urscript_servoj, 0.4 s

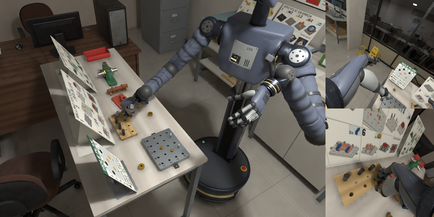R joints 29 26 -24 85 -4 -102 85, 567 -369 72, 0 0 -100, 28 -96 0, 8, tips 15 34 124, 24 56 126, 6 57 125, -10 41 57, -22 41 51. L joints 43 42 -18 137 40 -90 102, 517 164 436, 46 -69 -56, -84 -55 -1, 96, tips 15 12 123, 21 -106 124, 4 -106 125, -13 -107 122, -28 -104 102. Torso joints 821. Camera 1145 386 995, -56 -48 -68, -68 74 3
servoj([0.5013, 0.4567, -0.4157, 1.4858, -0.0653, -1.7761, 1.4851]) # right
rq_move(234) # right
set_thumb([0.015, 0.034, 0.124]) # right
set_index([0.024, 0.056, 0.126]) # right
set_middle([0.006, 0.057, 0.125]) # right
set_ring([-0.010, 0.041, 0.057]) # right
set_little([-0.022, 0.041, 0.051]) # right
servoj([0.7565, 0.7393, -0.3091, 2.3859, 0.6999, -1.5765, 1.7842]) # left
rq_move(0) # left
set_thumb([0.015, 0.012, 0.123]) # left
set_index([0.021, -0.106, 0.124]) # left
set_middle([0.004, -0.106, 0.125]) # left
set_ring([-0.013, -0.107, 0.122]) # left
set_little([-0.028, -0.104, 0.102]) # left
set_torso([0.821])

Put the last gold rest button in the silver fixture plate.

servoj([0.4831, 0.3750, -0.5278, 1.6338, -0.1095, -1.8536, 1.4611]) # right
rq_move(255) # right
set_thumb([0.016, 0.043, 0.122]) # right
set_index([0.022, 0.050, 0.124]) # right
set_middle([0.006, 0.053, 0.123]) # right
set_ring([-0.010, 0.044, 0.055]) # right
set_little([-0.021, 0.041, 0.051]) # right
servoj([0.7577, 0.7391, -0.3089, 2.3858, 0.7007, -1.5776, 1.7844]) # left
